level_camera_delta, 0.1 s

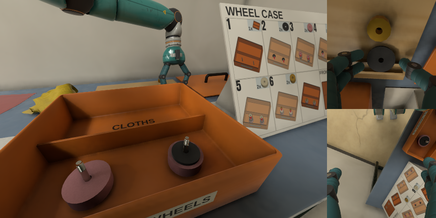R 189 -143 -18, 0 100 0, -71 0 71, 126, tips 0 -75 146, 12 74 147, -12 74 147. L 50 169 477, 8 97 -25, 95 0 31, 56, tips 0 37 145, 12 -36 146, -12 -36 147. Base. Head 45 30. Camera 200, 0 50 87, 100 0 0

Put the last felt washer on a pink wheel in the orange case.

R500500500 L500501500500500500486t500489500i500511500m500511500
